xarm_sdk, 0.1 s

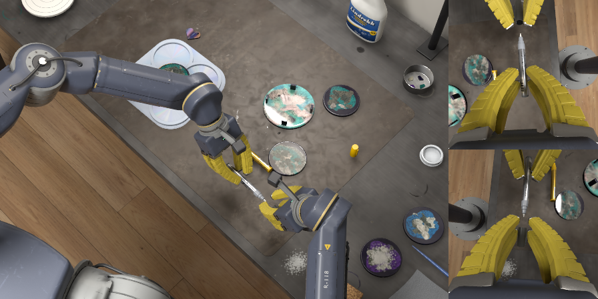R 479 -363 75, 29 53 -80, 87 -49 0, 15. L 532 -268 76, -24 -45 -86, -88 47 0, 12. Camera -208 -490 1634, 45 16 -88, 29 -96 -2
right.set_servo_cartesian([479.1, -363.2, 75.2, -179.9, -37.2, 60.9])
right.set_gripper_position(117)
left.set_servo_cartesian([532.2, -267.6, 75.8, -180.0, -31.1, -118.2])
left.set_gripper_position(91)

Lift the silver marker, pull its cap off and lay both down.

right.set_servo_cartesian([479.0, -363.5, 48.9, -179.9, -37.1, 61.4])
right.set_gripper_position(60)
left.set_servo_cartesian([531.4, -267.6, 48.4, -180.0, -31.1, -118.2])
left.set_gripper_position(56)
